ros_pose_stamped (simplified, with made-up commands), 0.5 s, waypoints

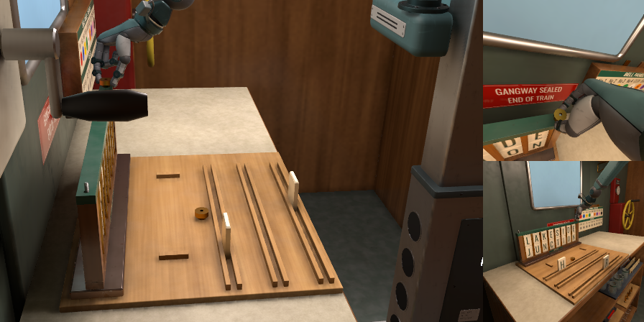R 133 761 207, -34 27 -90, 61 79 0, 9, tips 9 31 124, 16 64 125, 6 45 63. Base. Camera -1088 667 597, 89 -15 -43, -15 -99 3
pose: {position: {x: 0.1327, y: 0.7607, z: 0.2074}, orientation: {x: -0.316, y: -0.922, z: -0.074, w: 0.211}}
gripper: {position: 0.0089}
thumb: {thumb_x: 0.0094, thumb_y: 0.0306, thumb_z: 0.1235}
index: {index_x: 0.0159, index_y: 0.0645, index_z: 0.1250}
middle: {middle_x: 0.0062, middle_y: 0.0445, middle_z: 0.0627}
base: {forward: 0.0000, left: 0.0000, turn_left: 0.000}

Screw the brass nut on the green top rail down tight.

pose: {position: {x: 0.1351, y: 0.7608, z: 0.2068}, orientation: {x: -0.321, y: -0.920, z: -0.075, w: 0.214}}
gripper: {position: 0.0164}
thumb: {thumb_x: 0.0096, thumb_y: 0.0247, thumb_z: 0.1236}
index: {index_x: 0.0167, index_y: 0.0708, index_z: 0.1253}
middle: {middle_x: 0.0062, middle_y: 0.0448, middle_z: 0.0626}
base: {forward: -0.0002, left: 0.0000, turn_left: 0.000}
